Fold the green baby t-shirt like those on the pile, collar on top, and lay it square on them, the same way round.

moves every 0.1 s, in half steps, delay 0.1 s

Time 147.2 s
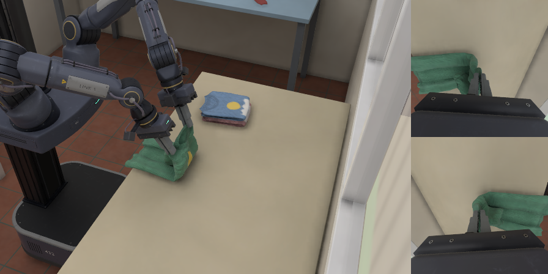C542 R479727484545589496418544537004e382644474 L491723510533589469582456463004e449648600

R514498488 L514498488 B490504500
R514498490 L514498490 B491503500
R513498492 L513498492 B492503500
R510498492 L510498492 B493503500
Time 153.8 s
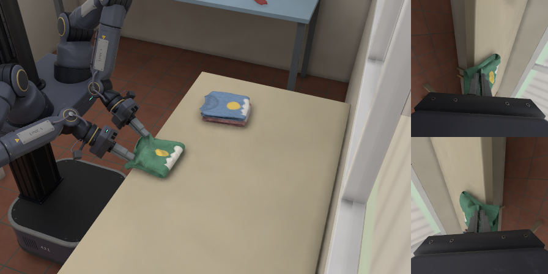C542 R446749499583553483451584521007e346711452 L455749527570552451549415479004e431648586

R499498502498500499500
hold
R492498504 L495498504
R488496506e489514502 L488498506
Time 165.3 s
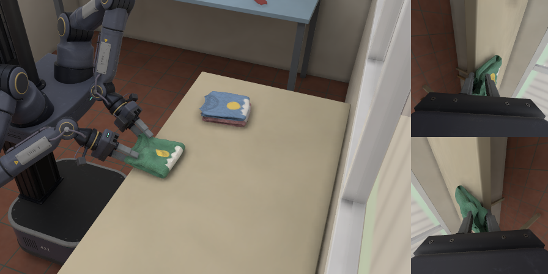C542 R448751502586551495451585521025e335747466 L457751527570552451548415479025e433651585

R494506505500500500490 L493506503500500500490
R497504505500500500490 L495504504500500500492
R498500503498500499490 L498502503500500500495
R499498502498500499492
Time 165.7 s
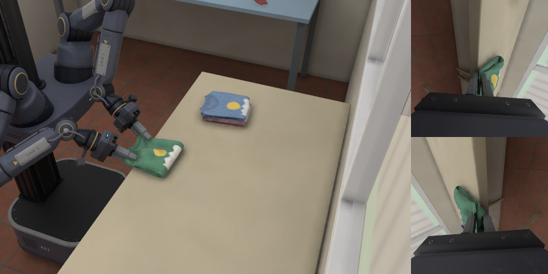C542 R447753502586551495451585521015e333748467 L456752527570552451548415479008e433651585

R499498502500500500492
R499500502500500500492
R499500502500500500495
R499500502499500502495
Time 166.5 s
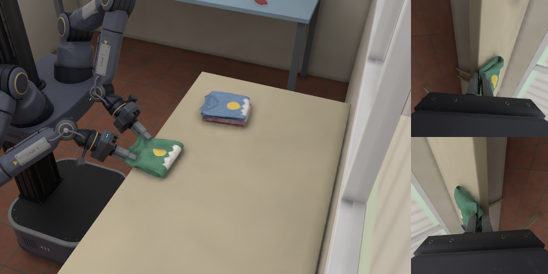C542 R447752502586550495452585521009e333747467 L456752527570552451548415479008e433652584

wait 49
R499494502 L499492502
R502486501 L502484501
R503476502 L502476501
R503470502e519488491 L504472501
R503468500 L503468500
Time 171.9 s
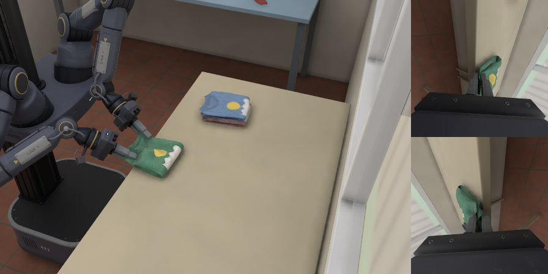C542 R448750502586551495451585521009e335746465 L457750527570552451548415479008e432649586

R504466501 L506464499499500502500
R506464499 L504464501500500503500
R507462500502500501500 L507462500
R506462499 L506462499
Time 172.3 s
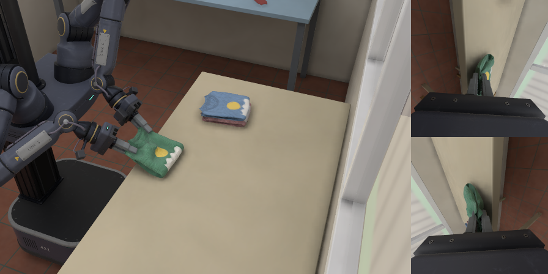C542 R449743502586551495451585521009e339742462 L458743526569553451549416479008e430644591

R506464499e525474488 L506464499500500500500
R507462500499500502500e528476488 L508462499502500501500
R510462500500500503500 L510462500
R513460499500500503500 L513460499500500503500
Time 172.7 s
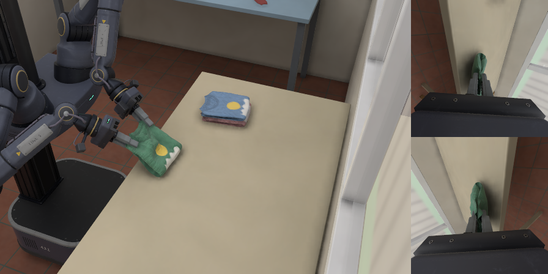C542 R450736501585552495450584522009e344736459 L459736526569554451550416478008e427638596

R514460498500500503500 L514460500
R517458500500500503500 L518456498500500503500
R518458498e533470491 L518458498500500503500
R520460499500500503500 L520460499500500503500
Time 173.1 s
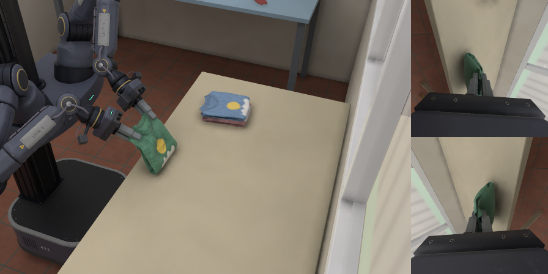C542 R453728500584554495448583522009e351728456 L462727525568555452552417478008e425633602

R520462499502500504500 L522462500500500503500
R522466500 L520468502502498501500
R522472500502498501500 L520472502502498501500e486488510
R522476503500498503500 L519476504
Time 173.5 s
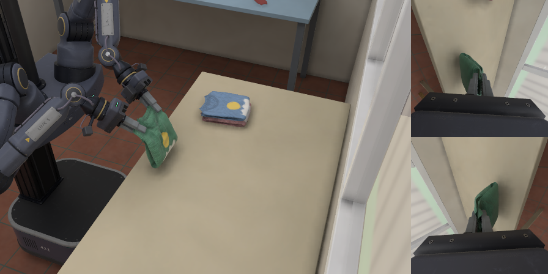C542 R458720500583556496447581523009e358721454 L467720525567557452553419477008e422630606

R524480507500498503500 L523478509500498500500
R529482515e538486505 L527482517502496501500
R531482522502498501500e545488509 L531482522
R534482529e549484510 L534482529499498502500
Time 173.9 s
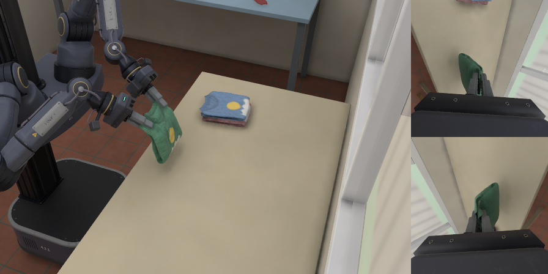C542 R463716501582557498445580523009e364717455 L472716526567558454554419477008e420628609

R539482532499496502500e554482513 L535484534499496502500
R540484538499496502500 L536484540
R542484541 L539484542502496501500
R541486543500496500500 L539486545502496501500
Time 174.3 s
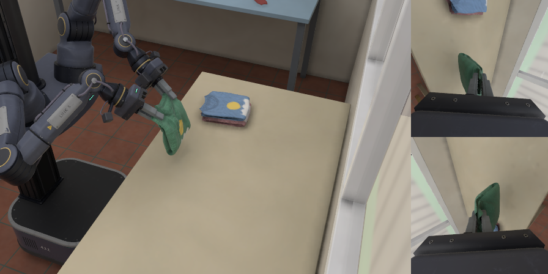C542 R472713507581558500443580522009e375713457 L480712532567559455556420479008e421626615

R544486545e558486526 L541486546
R544488545502496501500e555490526 L540490548499496502500
R544490545502496501500e552490527 L540490548
R542490544500496500500e551488531 L541490546502496501500
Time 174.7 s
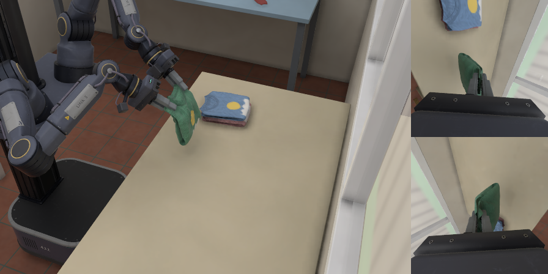C542 R481710516581558502442579521008e387710462 L488710541568560457557420480008e420625621

R541492543500496500500e545490529 L539492545502496501500
R541494543500496500500e544490531 L537494541500496500500
R537496538500496500500e540494530 L536498540500496500500
R536496535e539496532 L534496539500496500500
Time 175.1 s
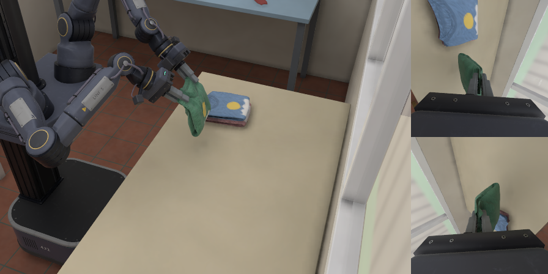C542 R490709525581559505442579519008e397707469 L497709551568560459558421481008e421625625

R536498535500496500500 L534498539500496500500
R538500539 L535498537500496500500
R540498538500496500500 L537500538
R541498539e537494538 L539500542500496500500
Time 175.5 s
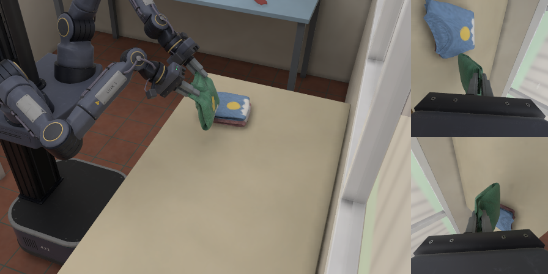C542 R499709533581559506441579518008e404706475 L505708558569561461559421482008e421626627

R542498541500496500500e537498541 L541498543
R540498540e536498542 L538498539500496500500
R540498540500496500500 L538498539
R538498539 L536500540500496500500
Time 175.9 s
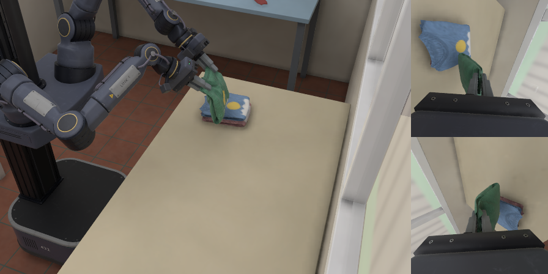C542 R508709541580559508440579516008e412704483 L513708567570561463559421484008e423626629

R538498539500496500500 L536498540
R538498536 L534498539500496500500
R536498535501498498500e527500541 L534498536
R531496532500498497500 L529498532500498500500
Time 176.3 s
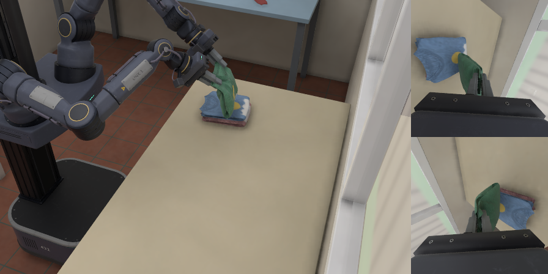C542 R517709549580560510440578515008e418702492 L521708575571561465560421485008e426628632

R528496529 L527498531
R524498524500498500500 L523496526501498498500
R519498521 L519498521
R516498516500498500500 L514498515500498500500
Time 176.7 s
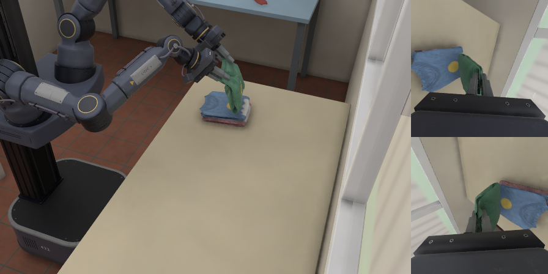C542 R523709555580559511440579514008e422701499 L528709582572561466560421486008e430632639

R511498512500498500500 L510500514
L504498508
R499498502
hold
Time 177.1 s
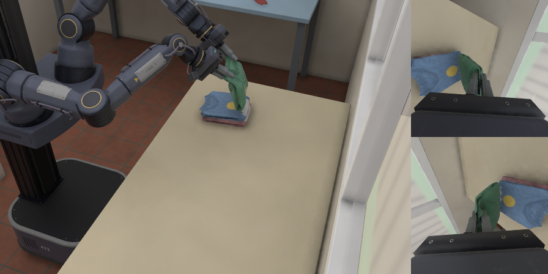C542 R526709558580559512440579513008e423700503 L530709584572561466560421487008e431633641

hold
hold
hold
R497498498 L495500497
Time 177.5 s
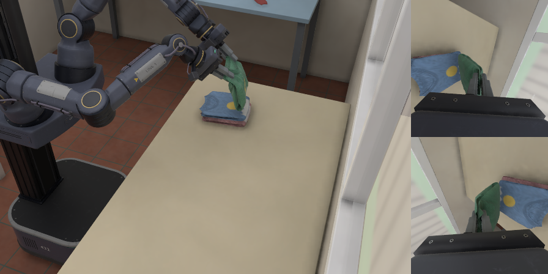C542 R526709558580559512440579513008e423700503 L530708584572561466560421486008e431633641

hold
hold
R497498498 L498498499
hold
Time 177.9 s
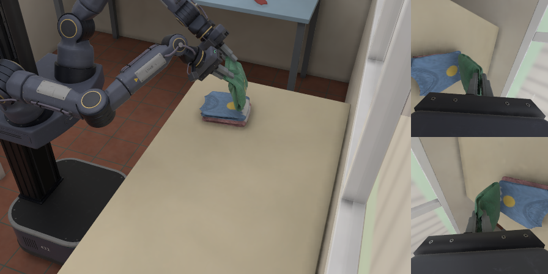C542 R526709558580559512440579513008e423700502 L530709584572561466560421486008e431633641

hold
hold
hold
hold
hold
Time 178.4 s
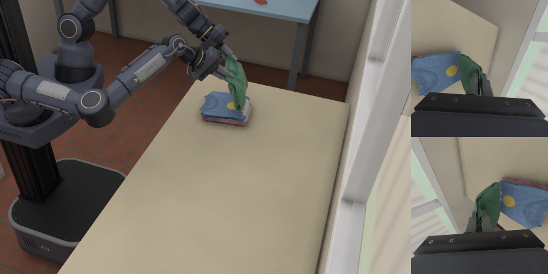C542 R526709558580559512440579513008e423700502 L530709584572561466560421486008e431633641

hold
hold
R501502498 L498504499
R504508498e503510507 L501508498
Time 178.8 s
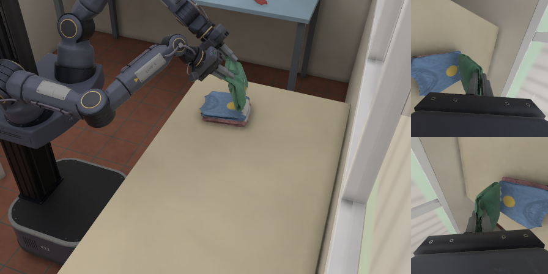C542 R526709558580559512440579513008e423700502 L530709584572561466560421486008e431633641

R506514499e501514506 L505514496
R507516497e501514506 L508516496
R508518496e503512507 L508518496
R507518497 L507518497
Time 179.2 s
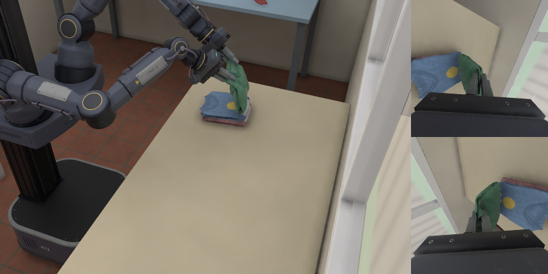C542 R528712557580559512440579513008e423702503 L532712583572561466560421486008e433634639

R504518498 L506518499
R501516498 L501516498
R496514499 L494518498
R487512501 L486514500
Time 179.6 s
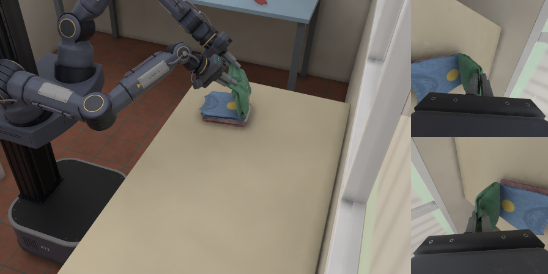C542 R529716557580559512440579513008e423704503 L533716583572561466560421487008e435635634

R479510502 L477514501
R473508503500500497500 L472510505500500497500e471488409
R472508505 L474508506e474492426
R472512505 L474508509
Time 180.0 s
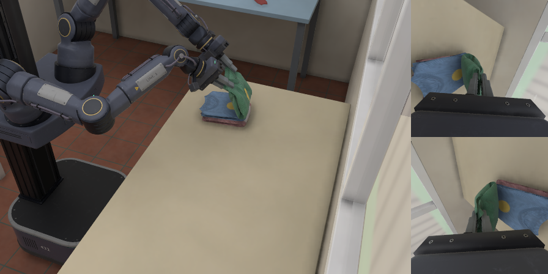C542 R526718558580558512441579513008e422706501 L530719583572560466560421487008e430632619

R474514509498498499500e492520490 L476512510500498497500
R477514506 L475514507
R477514506500500497500 L476518503500500497500
R478516504500500497500 L478518504500500497500
